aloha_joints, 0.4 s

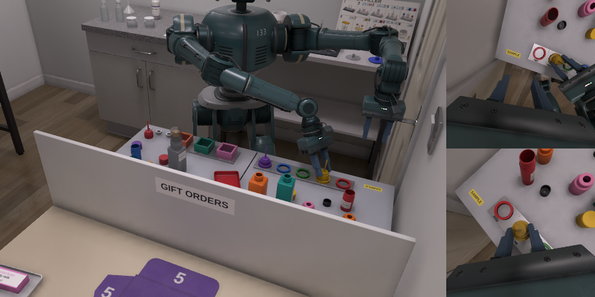R joints 91 -18 -111 59 -104 52 57, 527 208 42, 44 26 -86, 51 -86 0, 31. L joints 106 49 -103 75 -79 92 2, 540 343 172, 0 -1 -100, -38 -92 1, 45. Torso joints 396. Base. Camera 1495 -242 795, -82 11 -56, 11 99 3
[1.853, 0.862, -1.802, 1.312, -1.386, 1.599, 0.041, 0.41, 1.590, -0.306, -1.944, 1.032, -1.822, 0.905, 0.993, 0.28, 0.396, 0.000, 0.000, 0.000]

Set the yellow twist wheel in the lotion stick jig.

[1.852, 0.861, -1.802, 1.310, -1.385, 1.599, 0.040, 0.41, 1.570, -0.312, -1.956, 1.019, -1.833, 0.892, 0.996, 0.19, 0.396, 0.000, 0.000, 0.000]
